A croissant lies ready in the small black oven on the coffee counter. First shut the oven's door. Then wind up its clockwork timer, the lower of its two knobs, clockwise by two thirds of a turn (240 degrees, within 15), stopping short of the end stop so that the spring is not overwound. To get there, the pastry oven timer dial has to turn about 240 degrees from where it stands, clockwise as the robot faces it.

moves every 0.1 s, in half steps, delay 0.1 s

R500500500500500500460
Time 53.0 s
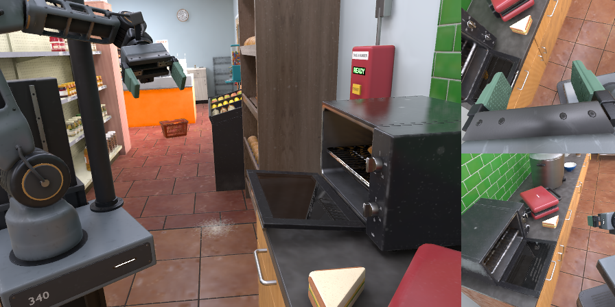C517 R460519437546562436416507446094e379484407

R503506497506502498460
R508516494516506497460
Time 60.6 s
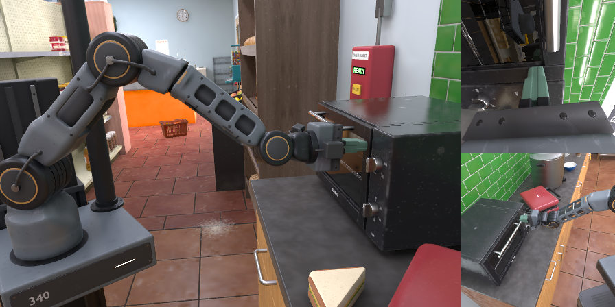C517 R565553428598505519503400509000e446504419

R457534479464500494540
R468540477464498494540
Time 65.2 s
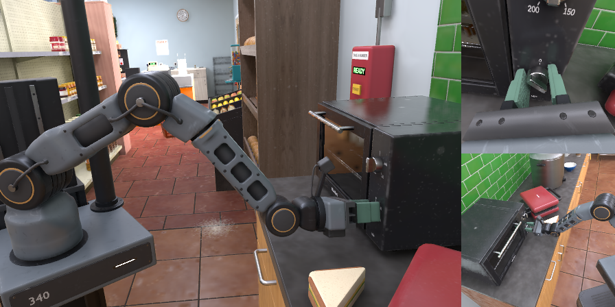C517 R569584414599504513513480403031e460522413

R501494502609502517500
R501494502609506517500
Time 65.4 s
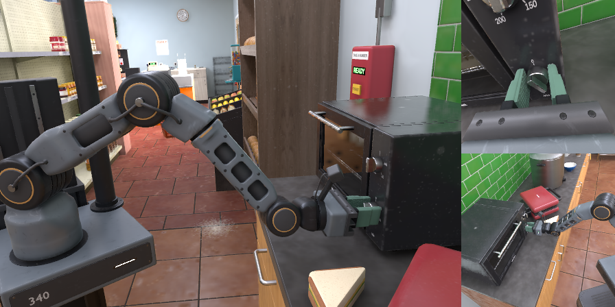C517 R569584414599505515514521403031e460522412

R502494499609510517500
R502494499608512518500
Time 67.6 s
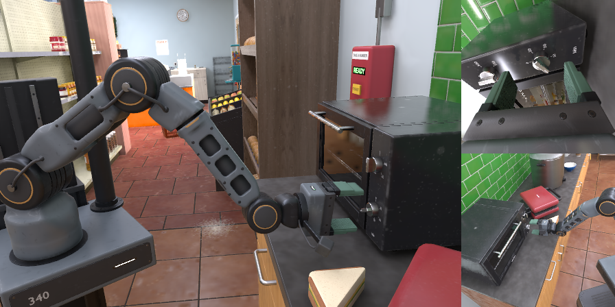C517 R557582413599505515494599508078e454514412

R459496497
R483498498
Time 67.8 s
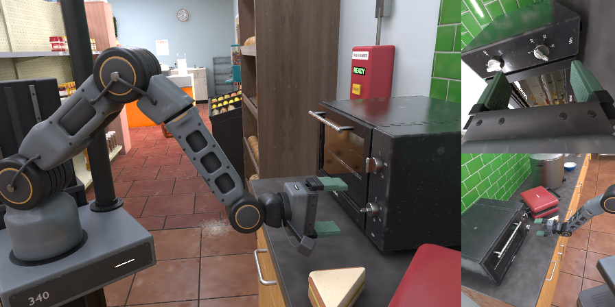C517 R550581413599505515494599508094e451510411

R497500500
hold
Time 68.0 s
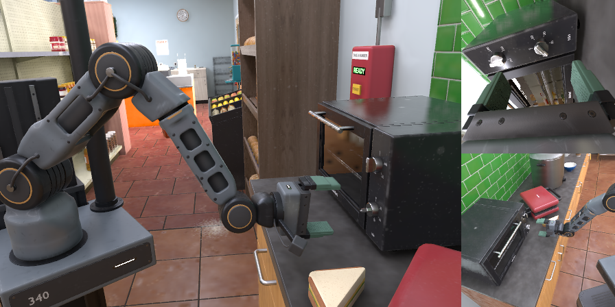C517 R548581413599505515494599508094e450509411

hold
hold
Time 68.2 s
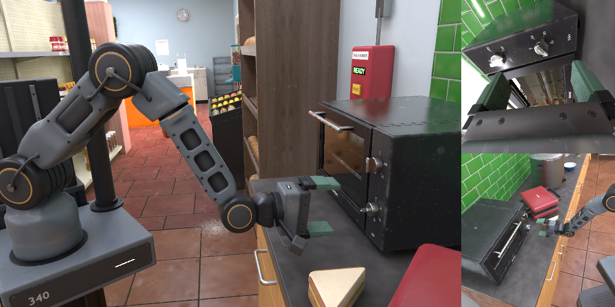C517 R548581413599505515494599508094e450509411

R500500500
hold
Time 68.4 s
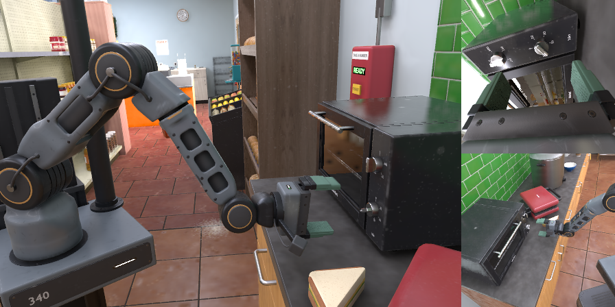C517 R548581413599505515494599508094e450509411

hold
hold
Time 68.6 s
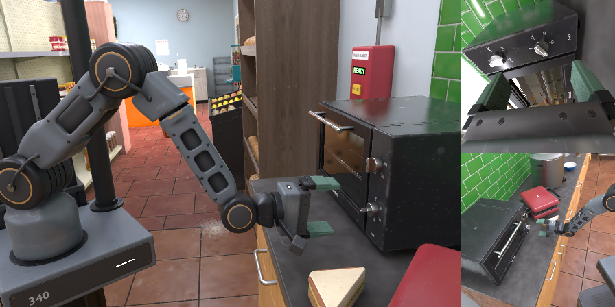C517 R548581413599505515494599508094e450509411

hold
hold
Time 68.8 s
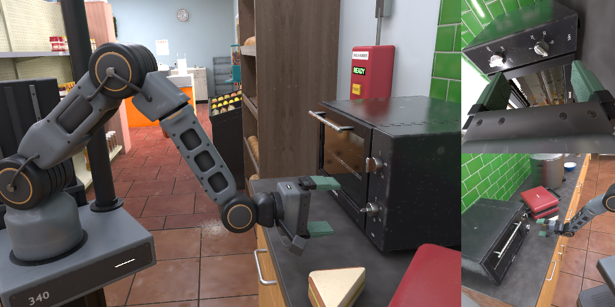C517 R548581413599505515494599508094e450509411

done
